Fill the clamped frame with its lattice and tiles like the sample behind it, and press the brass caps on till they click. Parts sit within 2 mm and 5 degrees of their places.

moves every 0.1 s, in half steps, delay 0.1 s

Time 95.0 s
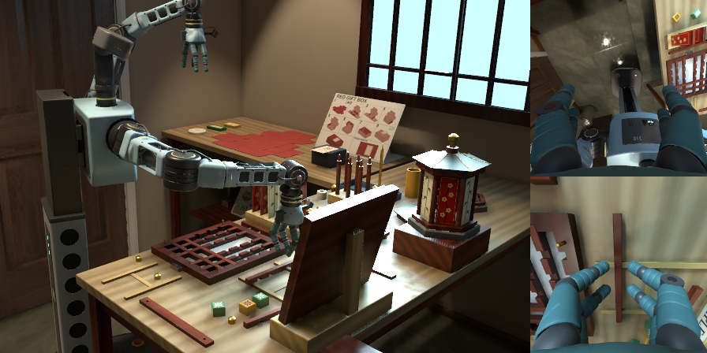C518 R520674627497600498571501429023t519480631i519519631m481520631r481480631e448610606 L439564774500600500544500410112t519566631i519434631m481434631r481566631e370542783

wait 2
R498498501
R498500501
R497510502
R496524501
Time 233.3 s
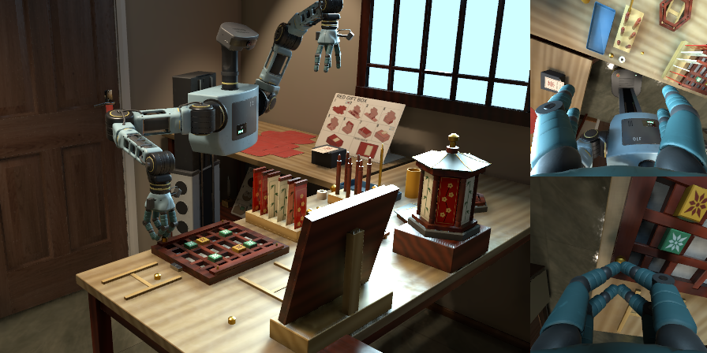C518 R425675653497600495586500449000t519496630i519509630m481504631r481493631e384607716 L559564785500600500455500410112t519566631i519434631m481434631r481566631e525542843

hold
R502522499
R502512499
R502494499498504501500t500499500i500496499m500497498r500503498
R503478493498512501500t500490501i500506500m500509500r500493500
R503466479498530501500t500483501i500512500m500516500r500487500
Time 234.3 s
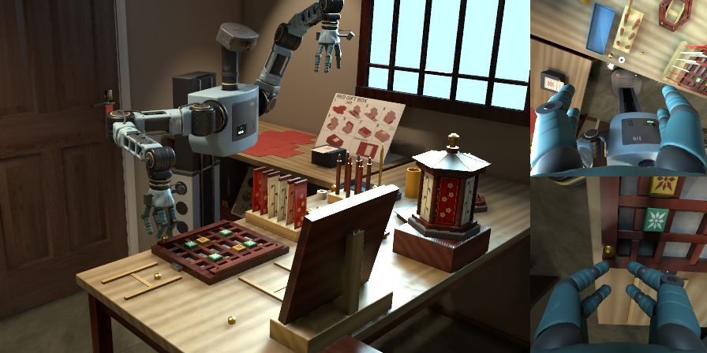C518 R425669647496600497570500428024t519480631i519520631m481519631r481480631e386606712 L559564784500600500456500410112t519566631i519434631m481434631r481566631e525542843

R503496438501588497500
R500498442501588497500
R500498442499590498500
R500498442498590497500
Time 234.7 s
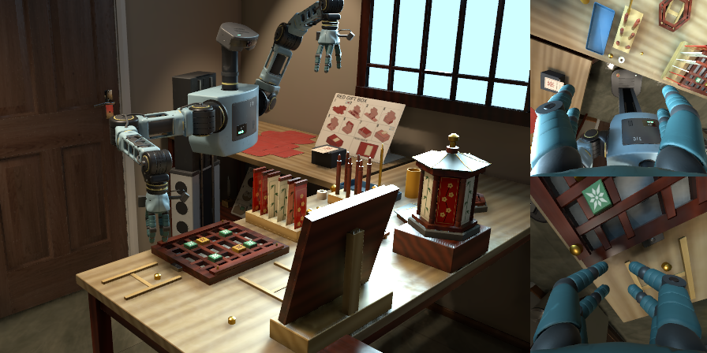C518 R425669636496600500525501403026t519479631i519521631m481521631r481479631e391607703 L559564784500600500456500410112t519566631i519434631m481434631r481566631e525542844

R500498442498590497500e535506458
R501502440498588497500e539512458
R501504440496584498500
R500510442496578498500
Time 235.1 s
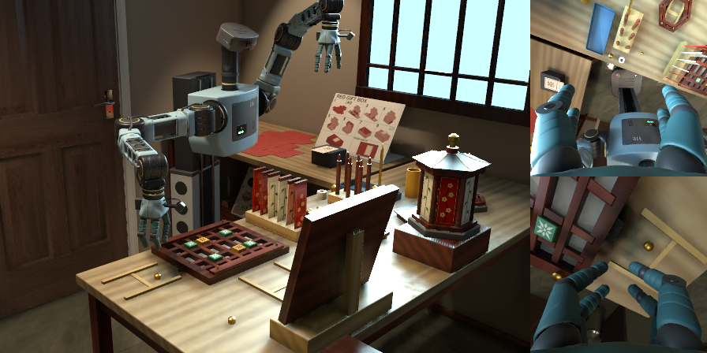C518 R426669625499600502471501404026t519479631i519521631m481521631r481479631e397608695 L559564784500600500456500410112t519566631i519434631m481434631r481566631e525542844

R499516448496568498500
R499522462497552499500
R499524477497536499500
R499522491
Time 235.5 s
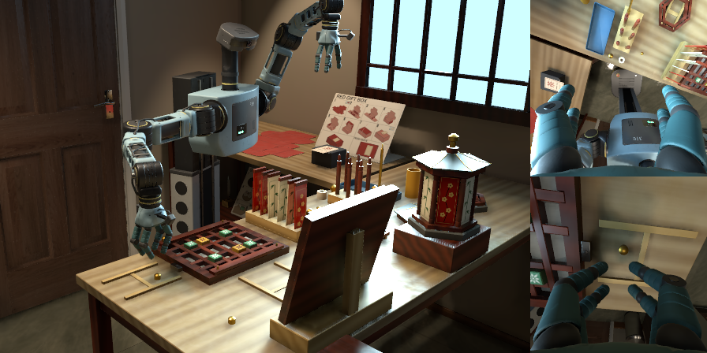C518 R426671615500600501434501425026t519479631i519521631m481521631r481479631e404608688 L559564784500600500456500410112t519566631i519434631m481434631r481566631e525542844

R499514498497508499500
R499508503
R499502503
hold
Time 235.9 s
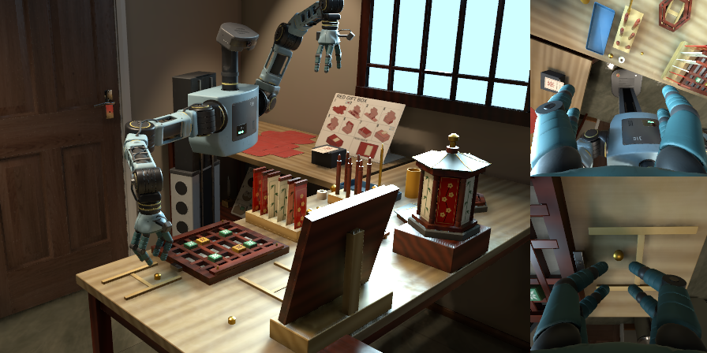C518 R426675614500600500428501431026t519479631i519521631m481521631r481479631e406608687 L559564784500600500456500410112t519566631i519434631m481434631r481566631e525542844

hold
R499510503
R499524503
R499542503
R498552504
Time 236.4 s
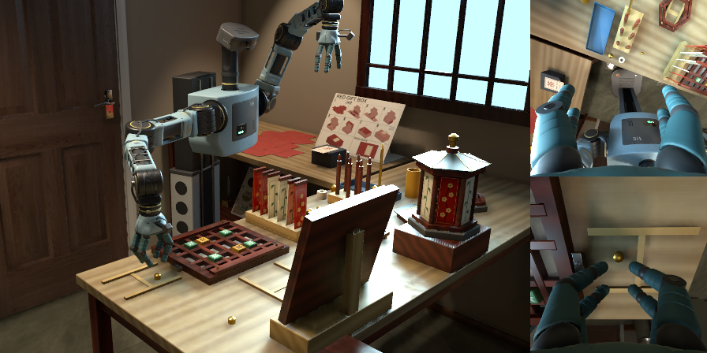C518 R426677614501600500428500431026t519479631i519521631m481521631r481479631e406608687 L559564784500600500456500410112t519566631i519434631m481434631r481566631e525542844

R499546503
R499532503t500501500
R499518503t500504499i500495499m500494499r500505499
Rt500503500i500497500m500497500r500503500
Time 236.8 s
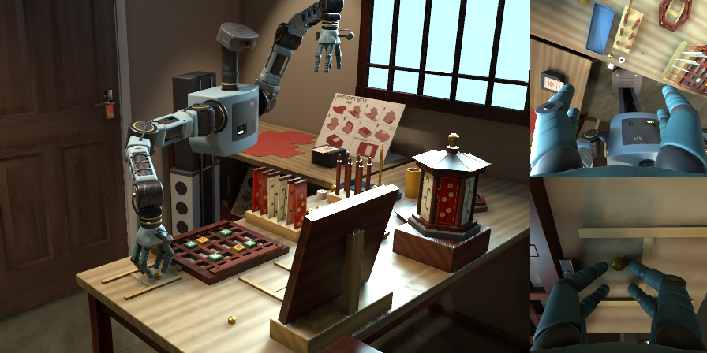C518 R426685614501600500428500430026t519479631i519521631m481521631r481479631e408609686 L559564784500600500456500410112t519566631i519434631m481434631r481566631e525542844

R499502503t500503499i500496499m500495499r500504499
Rt500499500i500501500m500501500r500499500
Rt500500501i500501501m500501501r500500501
Rt500503501i500497501m500496501r500503501
Rt500504500
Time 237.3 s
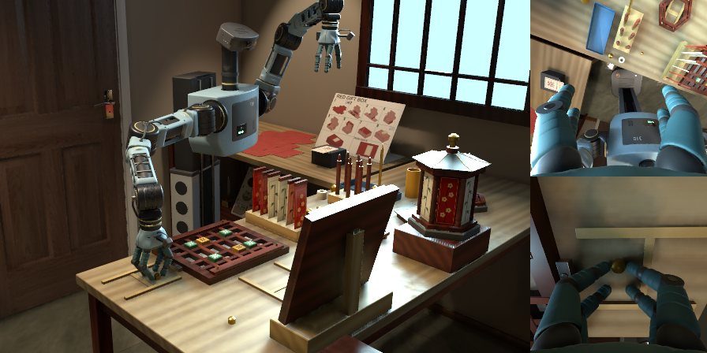C518 R426686614501600500428500431021t519481631i519518630m481518631r481482631e408609685 L559564784500600500456500410112t519566631i519434631m481434631r481566631e525542844

Rt500506500i500496500m500495500r500505500
R499500503t500501500m500494500r500505500
Ri500500499m500494500r500505500
Rm500494500r500505500
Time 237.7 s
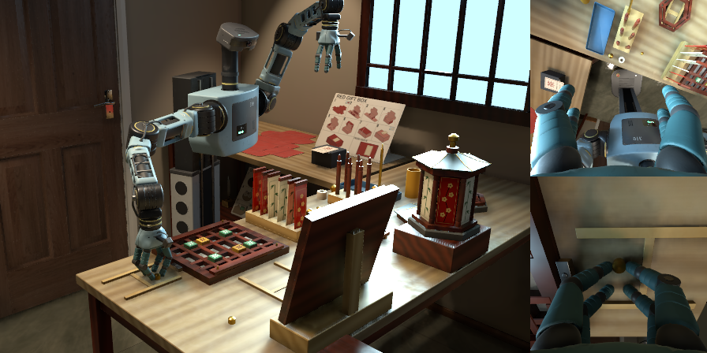C518 R426686614500600500428500430015t519485632i519517631m481513631r481486631e408609685 L559564784500600500456500410112t519566631i519434631m481434631r481566631e525542844

Rm500494500r500505500
Rm500494500r500505500
R499500503500500500500i500501501r500505500
Rt500505498i500496499m500496498r500504498
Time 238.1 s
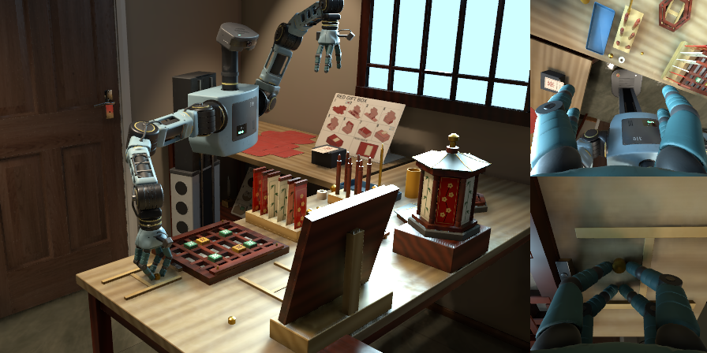C518 R426686614500600500428500430016t519484632i519517631m481507631r481492631e408609685 L559564784500600500456500410112t519566631i519434631m481434631r481566631e525542844

Rt500509497i500490497m500490495r500509495
Rt500510496i500486495m500486493r500513493
Ri500486495m500487494r500512494
Rt500508497m500488494
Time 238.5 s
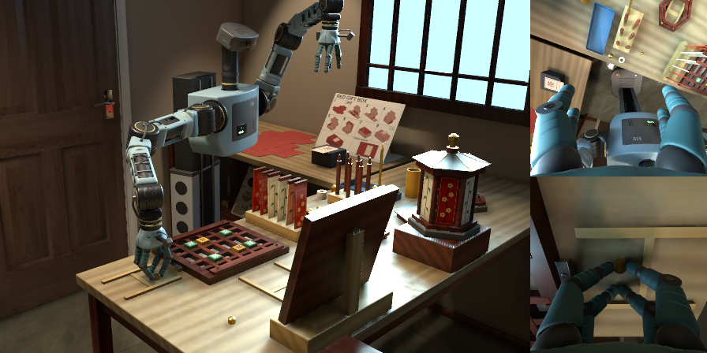C518 R426686614500600500428500430013t519487631i519517631m481506631r481494630e408609685 L559564784500600500456500410112t519566631i519434631m481434631r481566631e525542844

hold
hold
R499492503
R499484503
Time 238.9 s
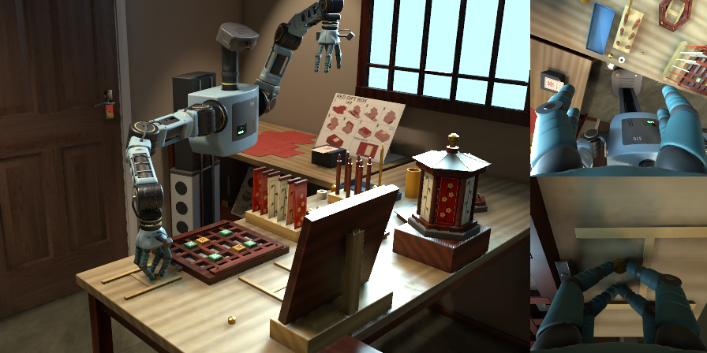C518 R426686614500600500428500430013t519488630i519517631m481505631r481494630e408609685 L559564784500600500456500410112t519566631i519434631m481434631r481566631e525542844

R499466503
R505448504
R527430504
R554424505
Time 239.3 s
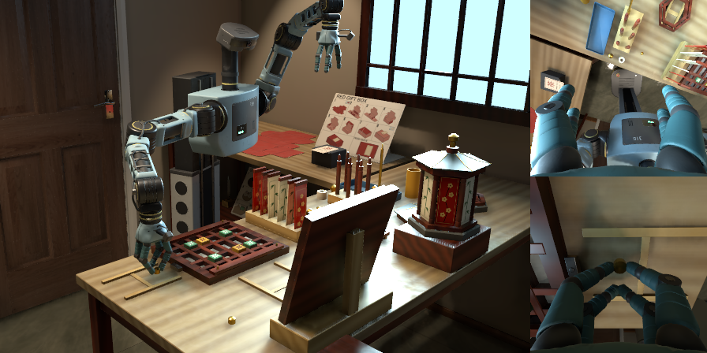C518 R427680614500600500428500430013t519488630i519517631m481505631r481494630e407609686 L559564784500600500456500410112t519566631i519434631m481434631r481566631e525542844

R590436503
R619456503
R639476505
R642490505
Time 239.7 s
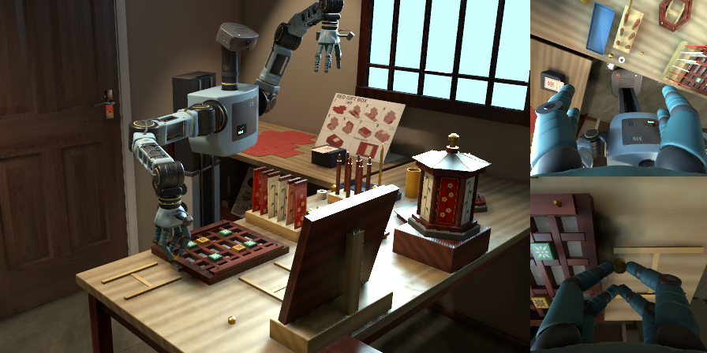C518 R443670614500600500428500431013t519488630i519517631m481505631r481494630e410607684 L559564784500600500456500410112t519566631i519434631m481434631r481566631e525542844

R629500507
R607508506
R573516505
R543522503
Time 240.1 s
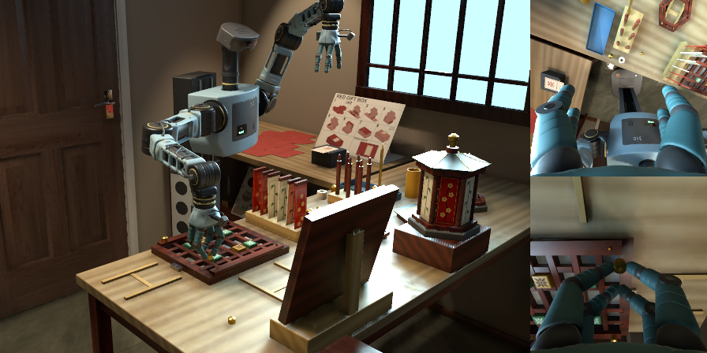C518 R464671614500600500428500430013t519488630i519517631m481505631r481494630e420607678 L560564784500600500455500410112t519566631i519434631m481434631r481566631e525542844

R518522502
R507514503
R499506503
hold
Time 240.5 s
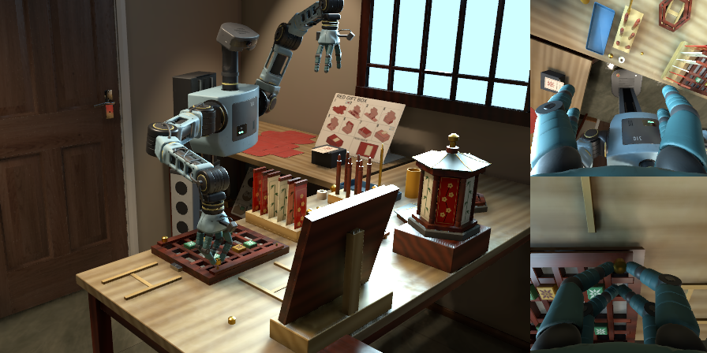C518 R468674614500600500428500430013t519488630i519517631m481505631r481494630e425607677 L559564784500600500455500410112t519566631i519434631m481434631r481566631e525542844

hold
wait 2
R499500503
R499504503
R499508503
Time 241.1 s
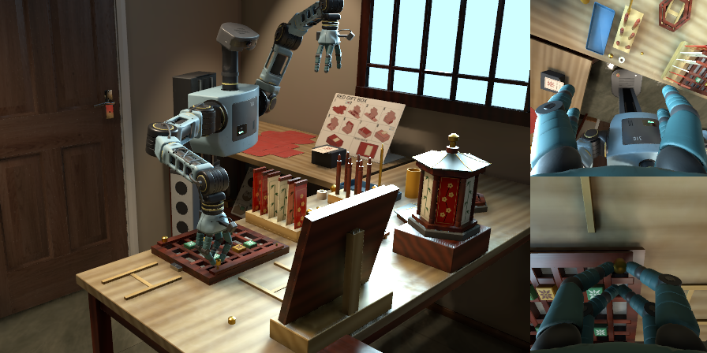C518 R468675614500600500428500430013t519488630i519517631m481505631r481494630e424607677 L559564784500600500456500410112t519566631i519434631m481434631r481566631e525542844

R497514502t500507498i500485494
R497514502
R499510503t500505498i500489496m500491496r500509496
R499506503t500502499i500497499m500497499r500503499
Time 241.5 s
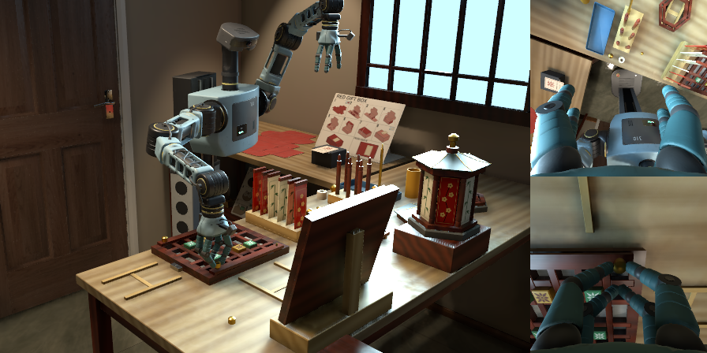C518 R468677614500600500428500430013t519487631i519516631m481505631r481494630e425608677 L559564784500600500456500410112t519566631i519434631m481434631r481566631e525542844

Rt500500499i500502500m500501500r500499500
R499500503t500498500i500504501m500503500r500497500
Rt500496500i500505500m500505500r500495500
Rt500490500i500510500m500514500r500487500
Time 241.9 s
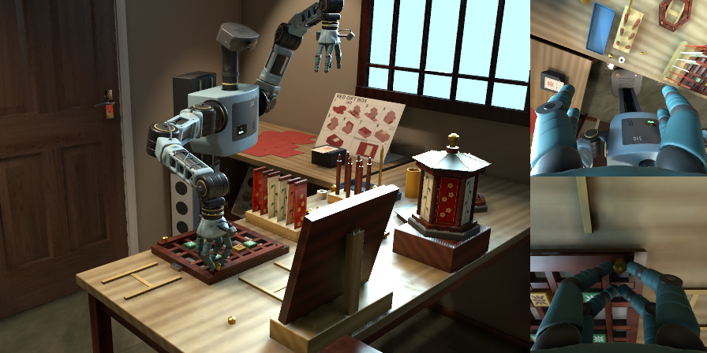C518 R468678614500600500428500430017t519485631i519518631m481507631r481492631e425608677 L559564784500600500456500410112t519566631i519434631m481434631r481566631e525542844

Rt500494500i500506500m500513500r500488500
Ri500499500m500510500r500491500
Ri500497500r500495500
hold
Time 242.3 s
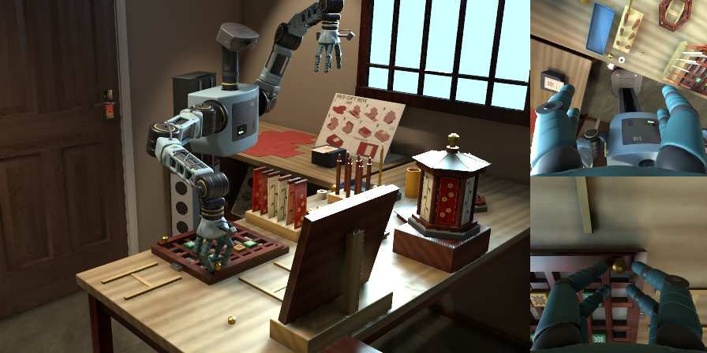C518 R468678614500600500428500430030t519478631i519525631m481520631r481480631e425608677 L559564784500600500456500410112t519566631i519434631m481434631r481566631e525542844

R499496503
R499488503
R497480502
R497474502
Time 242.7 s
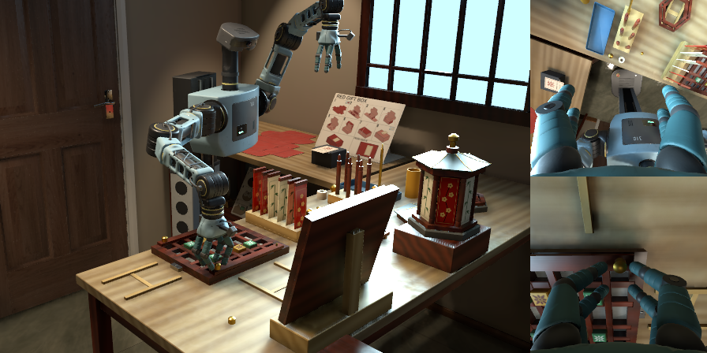C518 R468677614500600500428500430028t519478631i519522631m481522631r481478631e425608677 L559564784500600500456500410112t519566631i519434631m481434631r481566631e525542844

R497474502
R498480501
hold
hold
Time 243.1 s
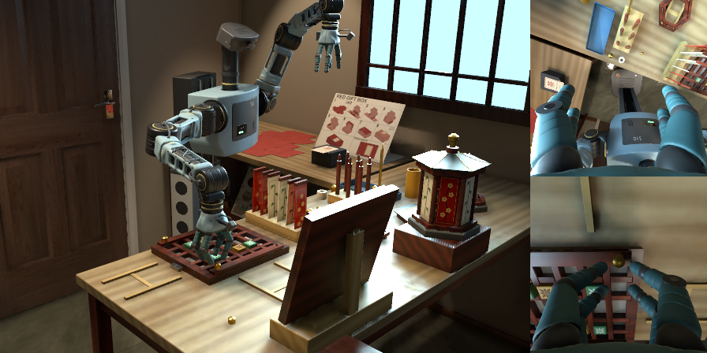C518 R468673614500600500428500430028t519478631i519522631m481522631r481478631e424607677 L559564784500600500456500410112t519566631i519434631m481434631r481566631e525542844

Rt500504500i500495500m500494500r500505500
hold
Rt500504500i500495500m500494500r500505500
Rt500504500i500495500m500494500r500505500
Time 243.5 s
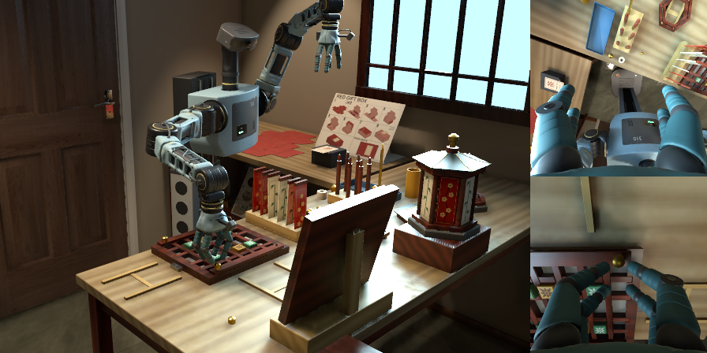C518 R468673614500600500428500430021t519482631i519518631m481517631r481482631e424607677 L559564784500600500456500410112t519566631i519434631m481434631r481566631e525542844

Rt500504500i500495500m500494500r500505500
Rt500504500i500495500m500494500r500505500
Rt500504500i500495500m500494500r500505500
Rt500504500i500495500m500494500r500505500
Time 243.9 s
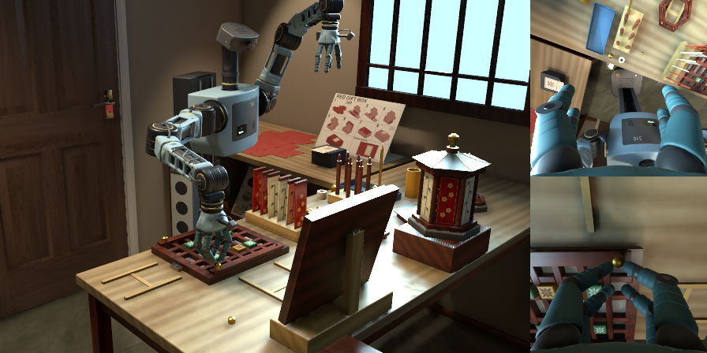C518 R468673614500600500428500430010t519486631i519513631m481511631r481487631e424607677 L559564784500600500456500410112t519566631i519434631m481434631r481566631e525542844

Rt500504500i500495500m500494500r500505500
Rt500504500i500495500r500505500
Rt500504500i500495500r500505500
Rt500504500
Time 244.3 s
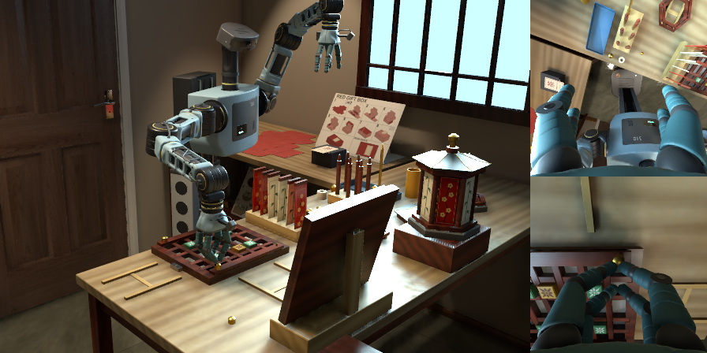C518 R468673614500600500428500430000t519491631i519507631m481506632r481492632e424607677 L559564784500600500456500410112t519566631i519434631m481434631r481566631e525542844

Rt500501500m500497499r500503499
Rt500504498i500493497m500491496r500508496
Rm500493496r500507497
Rt500503499i500494497m500493497r500507497
Rt500503499
hold
hold
Rt500503499i500495498m500494497r500506497
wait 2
R499496503
Rr500505498
Rt500502499i500496498m500495498
Rm500495498
Rm500495498
R499502503m500495498
R499510503m500495497
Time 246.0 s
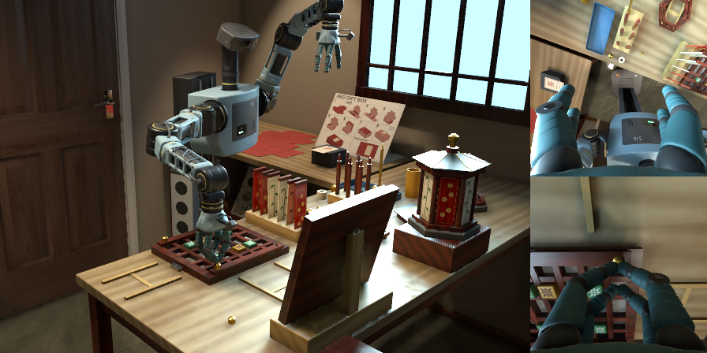C518 R468673614500600500428500430000t519493631i519505631m481506632r481493631e424607677 L559564784500600500456500410112t519566631i519434631m481434631r481566631e525542844

R499518503
R498522504r500504498
R499524506m500494498
R501526504t500504498i500491496m500490496r500508496
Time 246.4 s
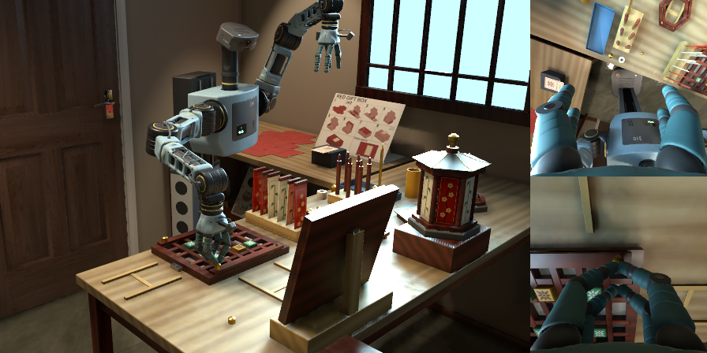C518 R468675614501600499428500431000t519493631i519507631m481506631r481493631e424607677 L559564784500600500455500410112t519566631i519434631m481434631r481566631e525542844

R501526504t500504498m500489496
Rr500509496
Rt500504499
Rm500491496r500508496
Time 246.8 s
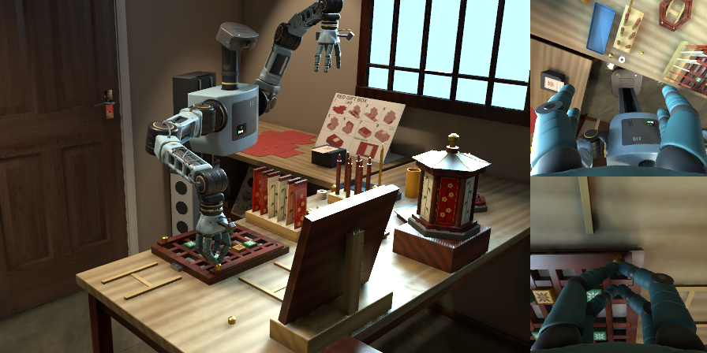C518 R468675614502600498428499431000t519494630i519508630m481505631r481493631e424607677 L559564785500600500455500410112t519566631i519434631m481434631r481566631e525542843

Rm500489495r500510496
hold
R498526501
R498530501
R499532503
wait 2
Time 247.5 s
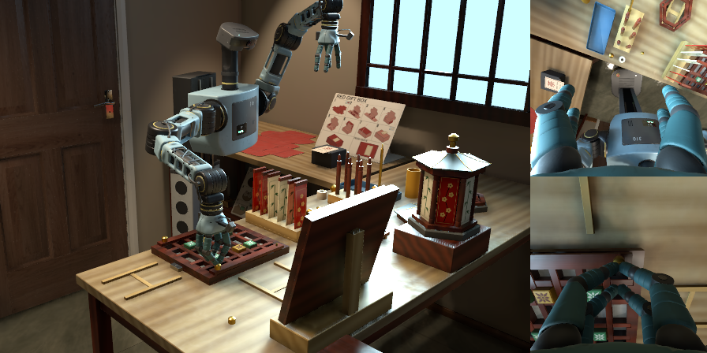C518 R468675614502600497428499431000t519494630i519508630m481504631r481493631e424608677 L559564785500600500456500410112t519566631i519434631m481434631r481566631e525542843

hold
R498524501
R498514501
R499488503507496503500t500499500i500495499m500496497r500504497
R501458504507492503500t500491501i500506501m500508499r500494499
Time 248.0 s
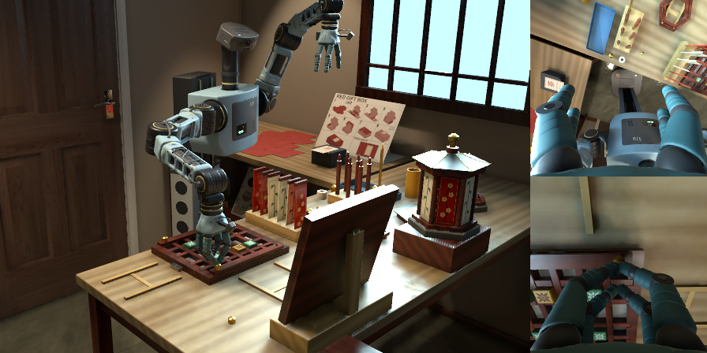C518 R468675614502600498428500431000t519494630i519508630m481504631r481493631e424608677 L559564785500600500456500410112t519566631i519434631m481434631r481566631e525542843

R506416513504482502500t500485501i500513501m500516500r500487500
R513378527501474502500i500514501m500515500r500487500
R527362552500464500500m500511500
R543364572500458500500
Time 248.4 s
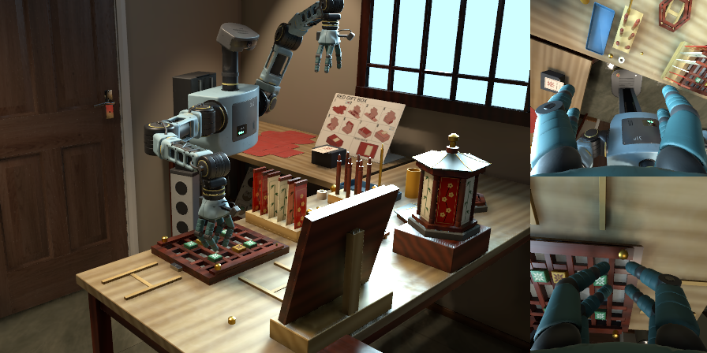C518 R469661616501600500436500423022t519480631i519519631m481518631r481482631e422606678 L559564784500600500456500410112t519566631i519434631m481434631r481566631e525542844

R559380593501450502500r500498500
R568398608501448502500
R578420623501444502500
R583436634501442502500
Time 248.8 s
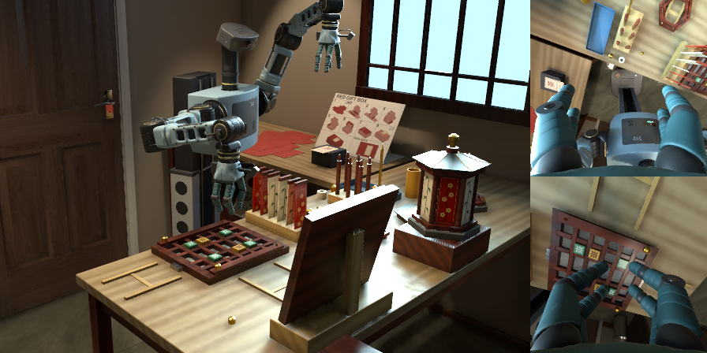C518 R480641632501600499461500408026t519479631i519521631m481522631r481479631e421605678 L560564784500600500456500410112t519566631i519434631m481434631r481566631e525542844

R586452639501438502500
R589466643503436501500
R590478644503434501500e550484484 Le502500496
R593486645503434501500
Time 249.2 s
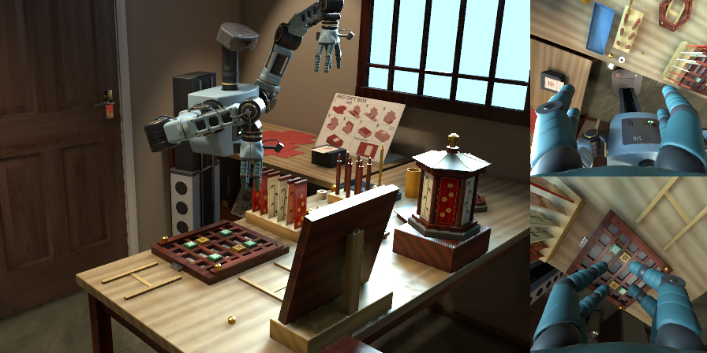C518 R495633655500600499496499400026t519479631i519521631m481522631r481479631e425604677 L559564784500600500456500410112t519566631i519434631m481434631r481566631e525542844

R591490646502434499500
R591494646502434499500
R591498646502434499500
R591498646503434501500e609474495
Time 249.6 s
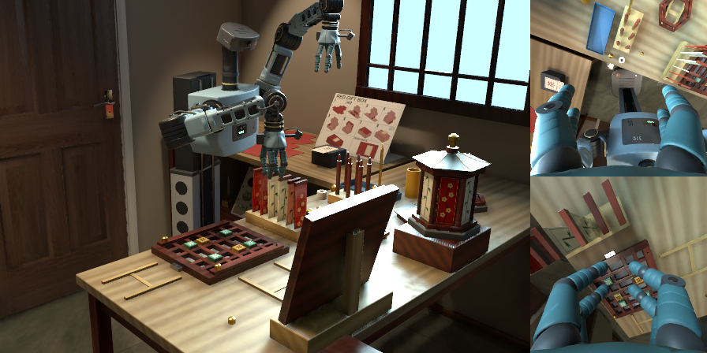C518 R511632680500600499535499406026t519479631i519521631m481522631r481479631e436600674 L559564784500600500456500410112t519566631i519434631m481434631r481566631e525542844

R591500646503436501500e620472505
R591500646502436499500e628470517
R592502648503440498500
R591504646503442498500
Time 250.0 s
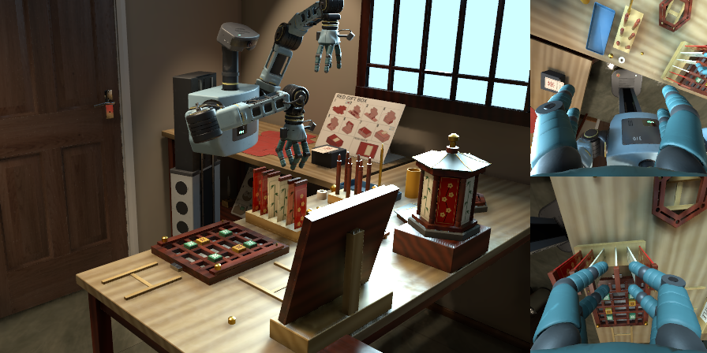C518 R527632704499600499568500427026t519479631i519521631m481522631r481479631e457595674 L560564784500600500456500410112t519566631i519434631m481434631r481566631e525542844

R591514646502444499500
R589528643502446499500e630496563
R582554633501450497500e616506568
R571582616501456497500
